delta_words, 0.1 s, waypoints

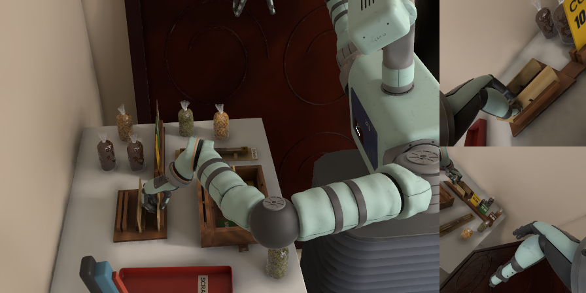R 98 575 1247, 0 100 0, -100 0 -9, 81, tips 13 -10 103, 18 89 104, 3 90 105. L -153 872 792, -5 100 0, 99 5 9, 1, tips 13 -30 104, 18 -43 106, 4 -44 106. Base. Camera 923, 0 65 76, 100 0 0

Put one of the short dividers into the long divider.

R right 1 down 1 tipaway 0 L right 10 up 50 tipaway 0 close 1t501489496i499510496m500502498 B500500500
